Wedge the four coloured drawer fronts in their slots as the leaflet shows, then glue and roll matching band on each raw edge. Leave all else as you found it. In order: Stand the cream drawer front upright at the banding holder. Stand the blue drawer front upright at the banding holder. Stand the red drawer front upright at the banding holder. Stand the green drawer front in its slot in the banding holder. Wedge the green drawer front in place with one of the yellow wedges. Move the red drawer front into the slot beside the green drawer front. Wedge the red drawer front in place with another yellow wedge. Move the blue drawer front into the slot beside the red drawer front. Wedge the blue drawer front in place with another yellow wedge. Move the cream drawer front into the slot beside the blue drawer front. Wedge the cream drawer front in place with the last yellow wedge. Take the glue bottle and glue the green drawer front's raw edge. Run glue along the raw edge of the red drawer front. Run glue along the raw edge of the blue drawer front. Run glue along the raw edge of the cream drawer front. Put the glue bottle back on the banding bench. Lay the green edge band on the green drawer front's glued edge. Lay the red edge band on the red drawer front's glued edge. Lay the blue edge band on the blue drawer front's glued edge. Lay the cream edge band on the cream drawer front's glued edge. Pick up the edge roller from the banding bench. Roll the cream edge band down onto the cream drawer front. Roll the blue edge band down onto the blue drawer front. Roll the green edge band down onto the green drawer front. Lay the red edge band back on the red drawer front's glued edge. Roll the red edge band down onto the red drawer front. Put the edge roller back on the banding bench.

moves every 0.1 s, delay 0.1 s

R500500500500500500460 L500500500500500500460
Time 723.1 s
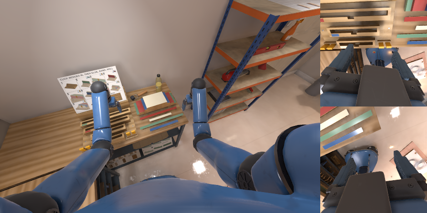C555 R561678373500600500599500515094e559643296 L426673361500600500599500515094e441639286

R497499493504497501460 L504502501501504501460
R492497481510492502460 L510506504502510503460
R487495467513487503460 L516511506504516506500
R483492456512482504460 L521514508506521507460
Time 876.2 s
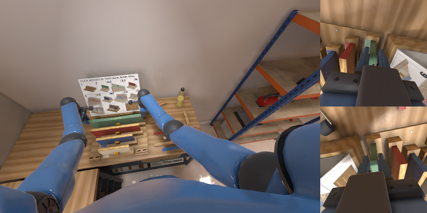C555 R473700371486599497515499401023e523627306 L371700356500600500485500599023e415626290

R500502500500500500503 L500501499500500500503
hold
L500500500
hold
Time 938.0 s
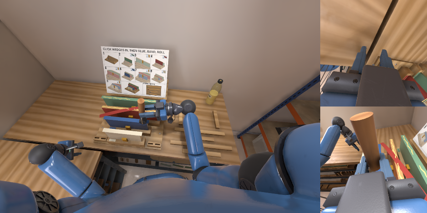C554 R483626331402517501500499600030e555654262 L390676299495594534486466593036e450655236

R507496500
R496485503
R479483512
R465490521
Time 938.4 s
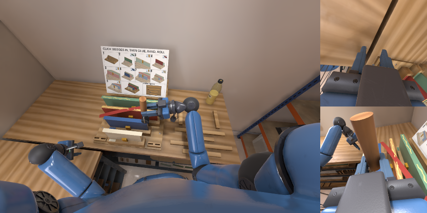C555 R481622333402520500500500600030e554653268 L390676299495594534486466593036e450655236

R458497525
R457500527
R457501528
R457501528
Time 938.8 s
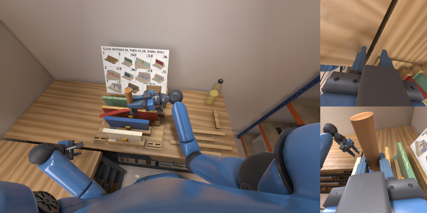C555 R462621345402520500499500600030e546649281 L390676299495594534486466593036e451655236

R457501527
R457502527
R457502528
R457501528
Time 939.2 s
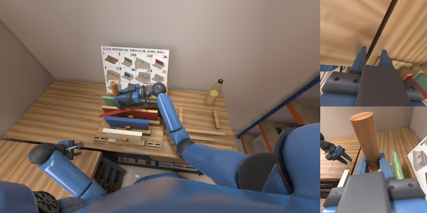C555 R445622355402520499499500600030e538644290 L390676299495594534486466593036e451655236

R458501528
R458501527
R457501528
R458501527
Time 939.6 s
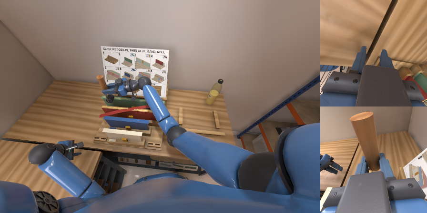C555 R425623367402520499499500600030e526633301 L390676299495594534486466593036e451655236

R467501522
R477502515
R489506509
R498510503
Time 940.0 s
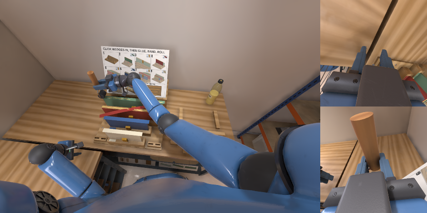C555 R412624376402520500500500600030e516618311 L390676299495594534486466593036e451655236

R503512500
R503510500
R502509500
hold
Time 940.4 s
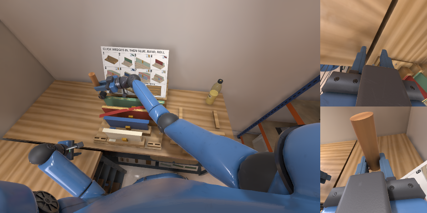C554 R412626376402519500500499600030e515619311 L390676300495594534486466593036e450655236

hold
hold
hold
R507510499
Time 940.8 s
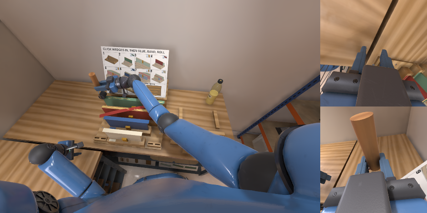C554 R412626376402518500500499600030e516619311 L390676299495594534486466593036e450655236

R515510499
R523510498
R530510497
R539510496
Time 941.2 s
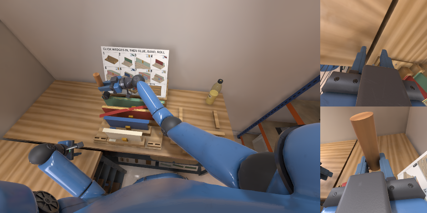C554 R420626376402518501500499600030e519623309 L390676300495594534486466593036e450655236

R546510496
R549510495
R550510495
R550510495
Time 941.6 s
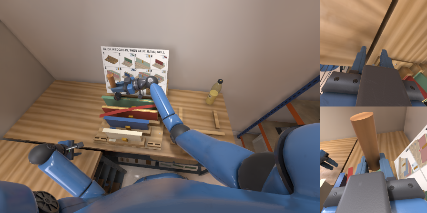C554 R440626374402518501501499600030e530633304 L390676300495594534486466593036e450655236

R550510495
R550510495
R550510495
R550510494
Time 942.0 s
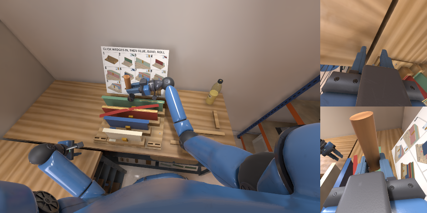C554 R464626371402518501501499600030e544641298 L390676300495594534486466593036e450655236

R550510494
R550510495
R550510495
R550509495
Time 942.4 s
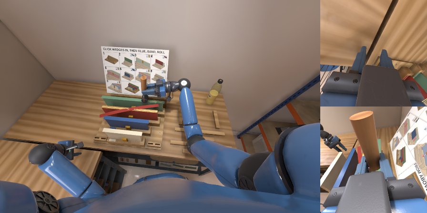C554 R484627369402518501500499600030e551644295 L390676300495594534486466593036e451655236

R548509495
R539509496
R529509497
R522509497
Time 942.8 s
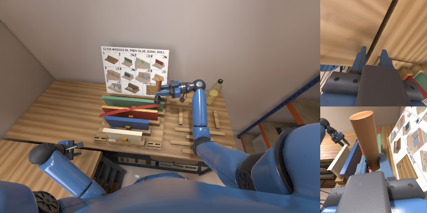C554 R502627367402518501500499600030e558645293 L390676300495594534486466593036e450655236

R517506498
R507493500
R499480501
R497480500
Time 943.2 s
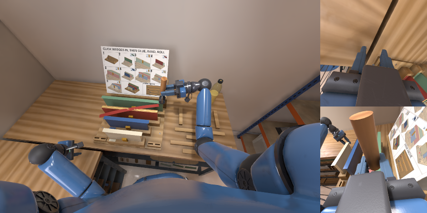C555 R507624366402520500500500600030e560645292 L390676299495594534486466593036e450655236

hold
hold
hold
hold
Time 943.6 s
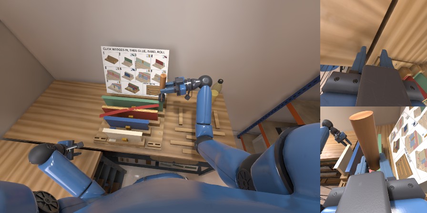C554 R507621366402520500500500600030e560644294 L390676299495594534486466593036e451655236

hold
R500498500 L500499500
R500493499e500494500 L500494500e500494500
R500487499e500487499 L500487500e501486499
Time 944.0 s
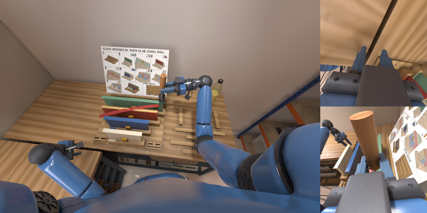C555 R507620366402520500500500600030e560644294 L390675299495594534485466593036e451655236

R500482500e500481499 L500482499e501481499
R500477500e500479501 L501478499e500480500
R500474500e500479502 L500474500e498480501
R500476499e500480501 L500477500e499480501
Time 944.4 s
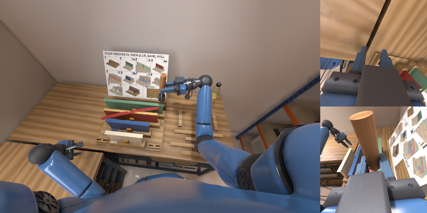C555 R507620366402520500500500600030e560645294 L390675299495594534485466593036e450656236

R500479499e500480500 L500480500e500480500
R500481500e500480499 L500481500e500480500
R500480500e500480499 L500480500e500480500
R500479500e500480500 L500480499e500480500
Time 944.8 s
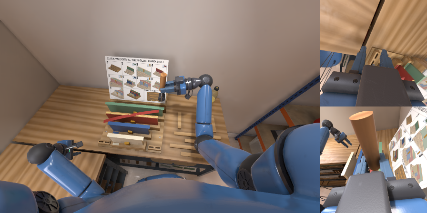C555 R507619366402520500500500600030e560645295 L390674299495594534485466593036e450656236

R500480499e500480500 L500480499e500480500
R500481499e500481499 L500481500e500480500
R500480500e500480500 L500480500e500480500
R501479500e500480500 L500480500e500480500
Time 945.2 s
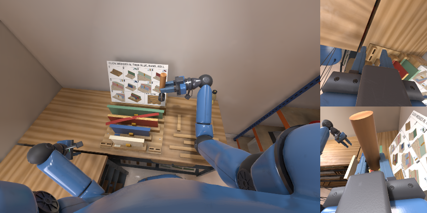C555 R507619366402520500500500600030e560645295 L390674299495594534486466593036e450656236

R501479500e500480500 L500480500e500480500
R500480499e500480499 L500480500e500480500
R500483499e500481498 L500482499e501480499
R500488500e500483497 L500488499e503482498
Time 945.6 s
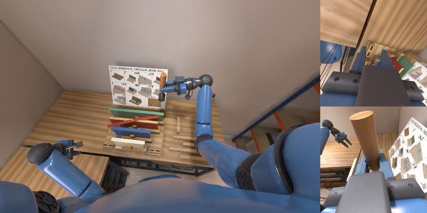C555 R507619366402520500500500600030e560645295 L390674299495594534486466593036e450656236

R500494500 L500495500
hold
hold
hold
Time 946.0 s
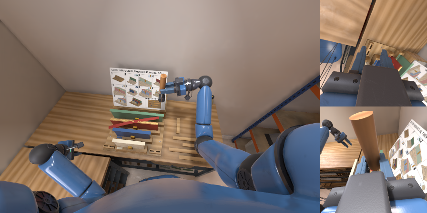C555 R507621366402520500500500600030e560644294 L390676299495594534486466593036e451655236

hold
L506501509499500500500
L512504520498499500500
L516506530496499500500
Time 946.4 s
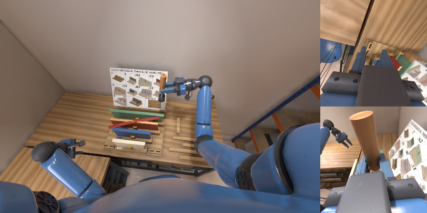C554 R507621366402520500500500600030e560644294 L393677304494595532485467593036e450655237

L519507537495499499500
L521507539495500499500
L521507538494500499500
L521507537492499498500
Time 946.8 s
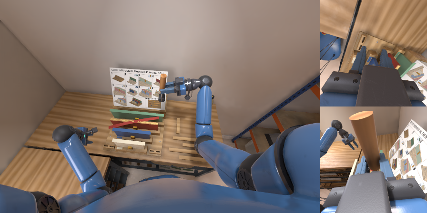C555 R507621366402520500500500600030e560644294 L400680318495597525484475595036e446655242

L522508537491498498500
L523508536489498497500
L522507534488499497500
L518506527490499498500
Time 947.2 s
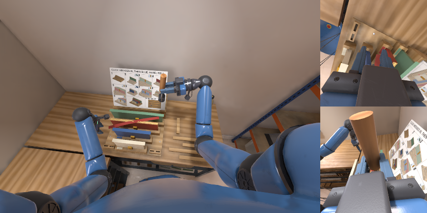C554 R507621366402520500500500600030e560644294 L410684335498600509481491598036e441652258

L513504519493499498500
L507501509
L502499502
hold
